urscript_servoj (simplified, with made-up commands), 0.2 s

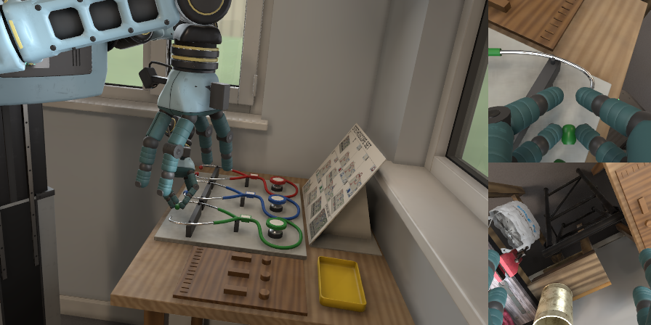R joints 81 17 -67 74 -104 107 144, 535 -69 334, 0 0 -100, 0 100 0, 112, tips 19 -66 131, 19 66 131, -19 66 131, -19 -66 131. L joints 16 98 -98 125 -103 -21 -117, 209 294 66, 47 -49 -74, -62 -78 12, 9, tips 18 13 131, 19 -13 131, -19 -14 131, -19 13 131. Torso joints 846. Base. Camera 868 -474 522, -49 81 -31, 83 54 9
right: servoj([1.4186, 0.2903, -1.1668, 1.2982, -1.8186, 1.8727, 2.5110])
right: rq_move(0)
right: set_thumb([0.019, -0.066, 0.131])
right: set_index([0.019, 0.066, 0.131])
right: set_middle([-0.019, 0.066, 0.131])
right: set_ring([-0.019, -0.066, 0.131])
left: servoj([0.2829, 1.7104, -1.7171, 2.1749, -1.8003, -0.3701, -2.0353])
left: rq_move(234)
left: set_thumb([0.018, 0.013, 0.131])
left: set_index([0.019, -0.013, 0.131])
left: set_middle([-0.019, -0.014, 0.131])
left: set_ring([-0.019, 0.013, 0.131])
set_torso([0.846])
set_base([0.000, 0.000, 0.0000])

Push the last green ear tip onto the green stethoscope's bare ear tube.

left: servoj([0.1773, 1.7490, -1.5265, 2.1754, -2.1822, -0.2382, -1.3980])
left: set_middle([-0.019, -0.011, 0.130])
left: set_ring([-0.019, 0.011, 0.131])
set_base([0.000, 0.000, 0.0003])
